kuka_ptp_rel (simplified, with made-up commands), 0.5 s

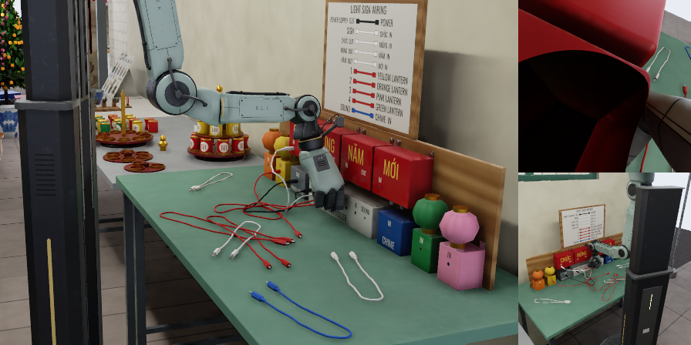R joints -22 3 84 -14 -77 99, 521 152 38, 7 46 -89, 33 -85 -41, 0, tips 23 42 129, 25 65 131, 8 55 75, -14 52 67. Torso joints 834. Base. Camera 313 -1598 546, 1 97 -23, 100 -1 2

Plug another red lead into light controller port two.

PTP_REL {A1 -0.02, A2 -0.34, A3 0.97, A4 0.03, A5 -0.64, A6 -0.14}
GRIP(5.5)
SET_thumb({thumb_x -0.2, thumb_y -8.9, thumb_z 1.6})
SET_index({index_x -0.6, index_y 10.2, index_z 1.6})
SET_middle({middle_x 0.0, middle_y -0.5, middle_z 2.0})
SET_ring({ring_x 0.0, ring_y -0.5, ring_z 1.5})
